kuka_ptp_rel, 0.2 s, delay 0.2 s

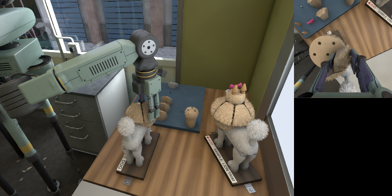R joints 77 111 -77 91 -69 102 -18, 677 -232 210, 0 0 -100, 61 -79 0, 43. Torso joints 619. Base. Camera 664 -747 631, 2 82 -57, 100 -7 -7

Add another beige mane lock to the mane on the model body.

PTP_REL {A1 -0.37, A2 1.19, A3 0.91, A4 -1.54, A5 0.97, A6 1.29, A7 -0.49}
GRIP(44.4)
